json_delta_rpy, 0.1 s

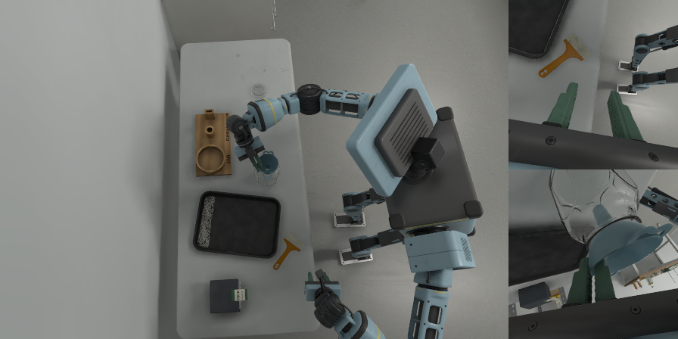R 565 -178 147, -36 60 -71, -93 -30 22, 6. L 401 268 205, -3 -55 -83, -100 8 -2, 40. Base. Camera 617 352 1562, -2 -35 -94, -100 9 -1

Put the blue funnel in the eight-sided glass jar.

{"right": {"position": {"x": -0.1, "y": 0.1, "z": 0.4}, "grip": 0.24}}
